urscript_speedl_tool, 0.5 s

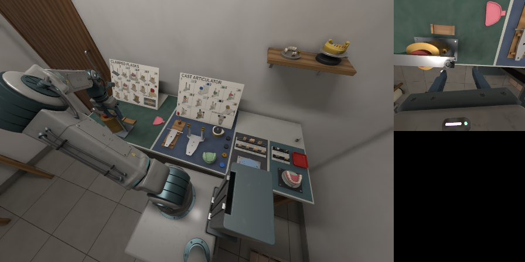R -458 537 504, 0 100 -1, 98 -1 -19, 62. Base. Head -74 54. Camera 733, 0 80 59, 100 0 0

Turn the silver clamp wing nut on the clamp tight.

speedl(in_tool([0.092, 0.038, -0.001, 0.00, 0.00, 0.00]), a=5)
rq_move(110)
set_base([0.000, 0.000, 0.002])
set_head([0.00, 0.00])
